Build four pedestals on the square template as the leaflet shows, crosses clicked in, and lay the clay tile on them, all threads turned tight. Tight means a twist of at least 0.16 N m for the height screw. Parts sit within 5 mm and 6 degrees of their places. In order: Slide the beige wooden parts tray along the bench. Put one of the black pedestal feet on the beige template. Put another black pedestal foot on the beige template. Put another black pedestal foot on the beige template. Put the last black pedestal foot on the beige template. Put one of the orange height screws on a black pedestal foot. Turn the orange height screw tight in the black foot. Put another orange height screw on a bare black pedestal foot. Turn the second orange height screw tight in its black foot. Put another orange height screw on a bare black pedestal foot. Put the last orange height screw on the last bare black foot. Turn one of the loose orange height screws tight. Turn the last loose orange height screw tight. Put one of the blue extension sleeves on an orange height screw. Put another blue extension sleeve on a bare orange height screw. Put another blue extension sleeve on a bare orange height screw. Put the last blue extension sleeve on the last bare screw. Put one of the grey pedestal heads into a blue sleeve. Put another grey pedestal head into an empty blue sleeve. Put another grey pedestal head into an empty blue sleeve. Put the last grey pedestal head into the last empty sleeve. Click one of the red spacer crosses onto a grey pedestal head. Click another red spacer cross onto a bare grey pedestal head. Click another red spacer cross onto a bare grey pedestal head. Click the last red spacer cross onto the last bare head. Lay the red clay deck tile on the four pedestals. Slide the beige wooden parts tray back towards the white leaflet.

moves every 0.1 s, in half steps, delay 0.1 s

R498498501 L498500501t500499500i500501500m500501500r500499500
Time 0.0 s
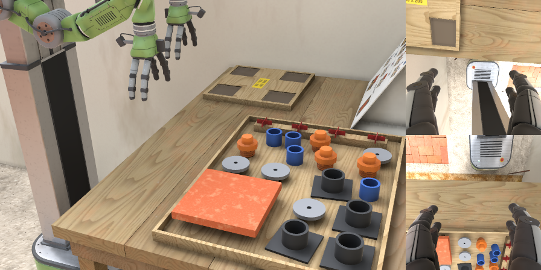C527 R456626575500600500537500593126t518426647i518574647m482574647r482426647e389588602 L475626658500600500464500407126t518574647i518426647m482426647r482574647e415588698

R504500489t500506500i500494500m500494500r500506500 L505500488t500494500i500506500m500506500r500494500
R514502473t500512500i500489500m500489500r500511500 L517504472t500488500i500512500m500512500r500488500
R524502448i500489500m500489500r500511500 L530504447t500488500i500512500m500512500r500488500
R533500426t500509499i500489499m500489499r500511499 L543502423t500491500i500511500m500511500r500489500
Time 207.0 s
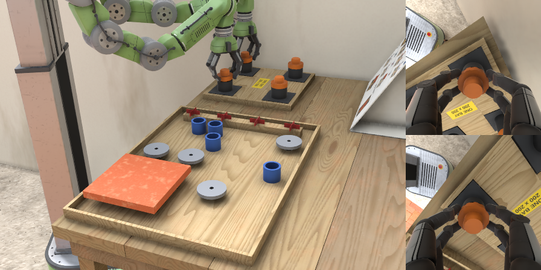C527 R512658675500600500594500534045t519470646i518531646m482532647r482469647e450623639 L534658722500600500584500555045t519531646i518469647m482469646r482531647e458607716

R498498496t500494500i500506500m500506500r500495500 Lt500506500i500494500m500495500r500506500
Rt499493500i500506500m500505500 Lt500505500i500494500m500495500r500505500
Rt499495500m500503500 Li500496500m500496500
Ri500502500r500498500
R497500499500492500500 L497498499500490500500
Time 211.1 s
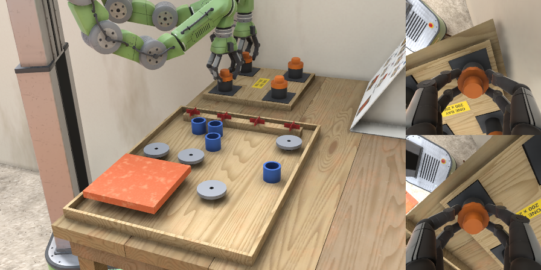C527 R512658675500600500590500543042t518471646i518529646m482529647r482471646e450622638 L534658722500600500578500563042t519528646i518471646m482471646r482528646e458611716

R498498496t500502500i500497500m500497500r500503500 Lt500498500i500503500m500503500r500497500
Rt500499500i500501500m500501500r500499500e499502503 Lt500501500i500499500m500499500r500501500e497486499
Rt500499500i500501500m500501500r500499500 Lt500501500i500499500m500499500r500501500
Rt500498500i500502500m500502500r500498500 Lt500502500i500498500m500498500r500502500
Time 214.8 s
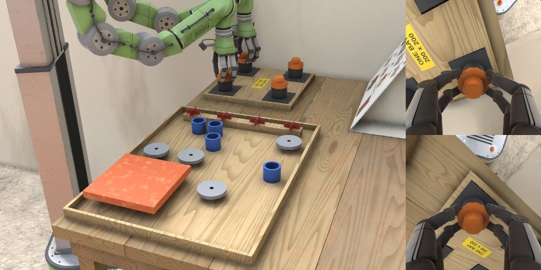C527 R512659675500600500480500598041t519472646i518529646m482529646r482471646e448619638 L534658722500600500442500581041t518529646i518472646m482471646r482529646e459616716

R501500497500594500500 L497500499500606500500
R498500496499594498500e501502502 L499500498500606500500e498496501
R498500496499594498500 L500500500502606499500
R498500496500594500500 L499500498502608499500
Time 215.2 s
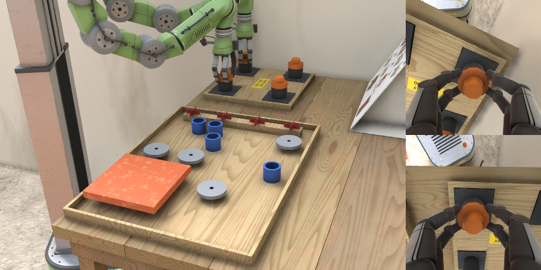C527 R512659675500600500546500589041t519471646i518529646m482529646r482471646e449620638 L534659722500600500514500599041t518529646i518471646m482471646r482529646e459614716

R500500496500594500500 L499500498500608500500
R500500496500586500500e504508503 L499500498500596500500e496476502
R498500496499554498500 L499500498500560500500
hold
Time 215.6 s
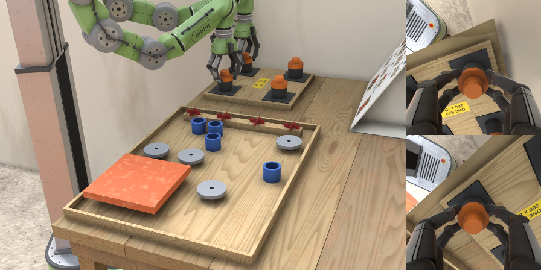C527 R512659675500600500590501543041t519471646i518528646m482529646r482471646e450622638 L534659722500600500577500563041t519528646i518471646m482471646r482529646e459611716

hold
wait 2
R500500496500502500500
hold
hold
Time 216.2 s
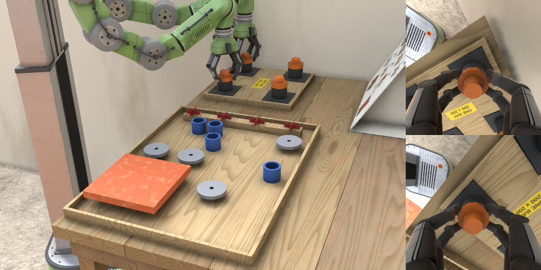C527 R512659676500600500594500535041t519471646i518528646m482529646r482472646e449622638 L534659722500600500583500556041t519528646i518471646m482471646r482529646e458610716

L497500499500524500500
L497500499500544500500
L497500499500536500500
hold
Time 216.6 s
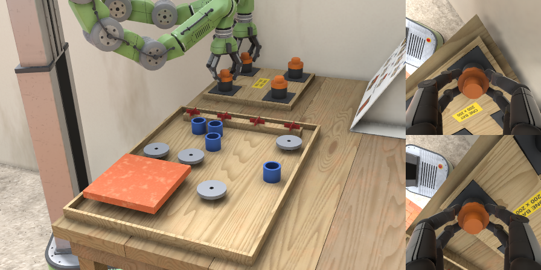C527 R512659676500600500594500535041t519471646i518528646m482529646r482472646e449622638 L534659722500600500591500541039t520527646i518472646m482472646r482529646e458609716

L498500501502506499500
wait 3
Li501515496m501514496r501484496
hold
Li501515496m501514496r501484496
Li501515496m501514496r501484496
Rt500508498i500489497m500488497r500511497 Lt499494498i501511497m501511497r501488497
R499498494t500503499i500496499m500496499r500504499 Lt499498499i500504499m500504499r500496499
Rt500499500i500501500m500501500r500499500 Lt500501500i500499500m500499500r500501500
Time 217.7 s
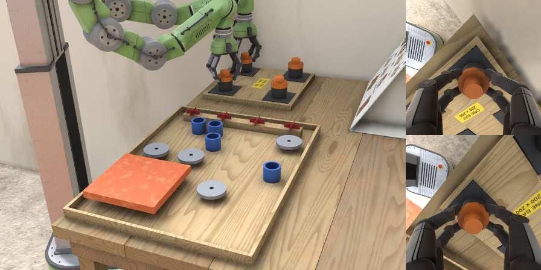C527 R512659676500600500594500535041t519471646i518528646m482529646r482472646e449622638 L534659722500600500592500540039t520527646i518472646m482472646r482530646e458609716

Rt500498500i500501500m500501500 L498498501t500501500i500499500m500499500r500501500
Rt500498500i500502500m500501500r500498500 Lt500502500i500498500m500499500r500502500
R498498496t500498500i500502500m500502500r500498500 Lt500502500i500498500m500499500r500502500
Rt500495500i500506500m500505500r500494500 L499498498t499506500i500494500m500495500r500506500
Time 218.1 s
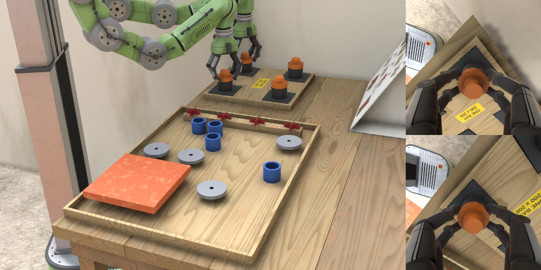C527 R512659675500600500594500535046t519469646i518531646m482531647r482470646e449622638 L534659722500600500592500538043t520529646i518470646m482469646r482532646e458609716

R499496498t500491500i500509500m500508500r500491500 L499496498t499509500i500492500m500491500r500508500
R497492499r500493500 L499492498t499508501m500491500r500506500
R497482499t500496500i500504500 L498482496m500495500
R497470499 L498470496m500499500
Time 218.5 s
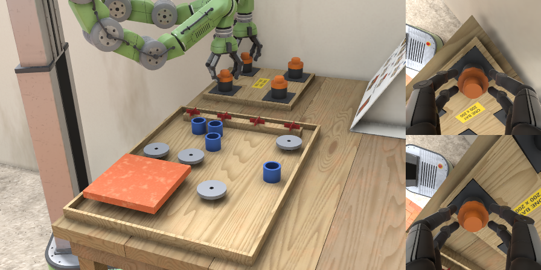C527 R512658675500600499594500534061t519461646i518538646m482537647r482463646e450622638 L534658723500600500593500538058t519537646i518463646m482462646r482538647e458609716

R499454498 L496454497
R500444496500498500500t499503500i500497500m500497500r500503500 L497444499
R509448482500486500500t499505500i500495500m500495500r500505500 L499448498
R523462464500472500500 L499460498
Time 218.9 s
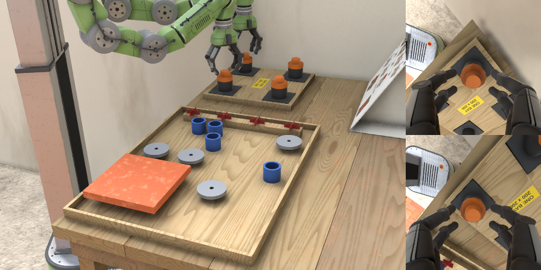C527 R512650675500600499594500535063t519461646i518539646m482539647r482462646e450615639 L534650723500600500593500538061t519539647i518462646m482460646r482539646e459605716

R541480442500454500500t500505500i500495500m500496500r500504500 L498480496
R551492426500440500500t500503500i500496500m500496500r500504500
R553498418500436500500t500506499i500490498m500490498r500510498
R548498416500436500500t500501500i500498500m500498500r500501500
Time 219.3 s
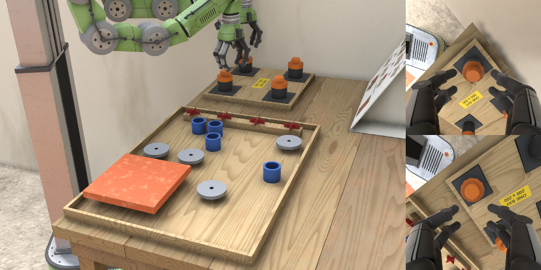C527 R520645665500600500579500561051t518467646i518534646m482534647r482467646e454609635 L534645722500600500593500538061t519539647i518462646m482460646r482539646e459602716

R538498428500446500500i500501500m500501500
R526498445500460500500 L497498499
R512498470499480498500
R502500490499494498500
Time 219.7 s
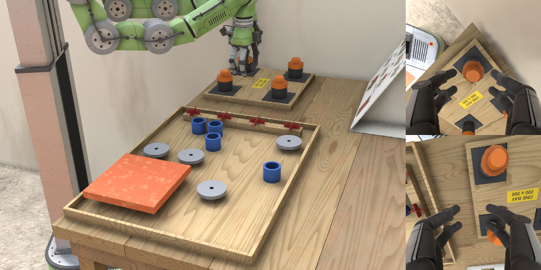C527 R528644650499600500550500587048t518468646i518532646m482531646r482469646e458605629 L534645722500600500593500538061t519539647i518462646m482460646r482539646e459602716

hold
R497500499500500500500
hold
hold
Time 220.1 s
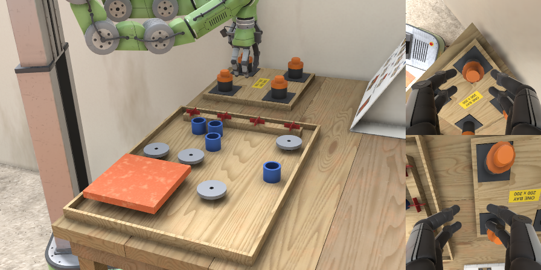C527 R529644649500600500547500588049t518468646i518532646m482532646r482468646e458605628 L534645723500600500593500538061t519539647i518462646m482460646r482539646e459602716

hold
B500497492
B498493478
B495488461
B493484447
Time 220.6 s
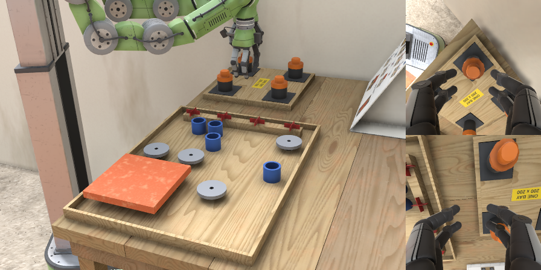C527 R528644645500600499550501587049t518468646i518532646m482532646r482468646e457605625 L535645718500600500594500535061t519539647i518462646m482460646r482539646e461602713

B491481436
B490479429
B489478427
B490479428
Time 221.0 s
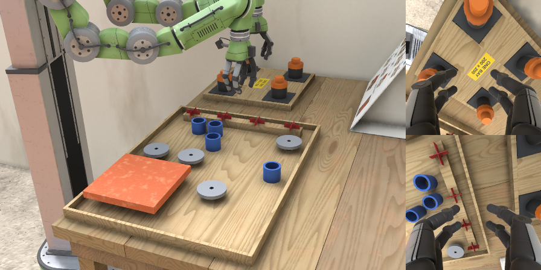C527 R520645611500600500564500577049t518468646i518532646m482532646r482468646e446606606 L540645682500600500598500518061t519539647i518462646m482460646r482539646e465602692

B491481434
B493483443
B494487456
B496491471
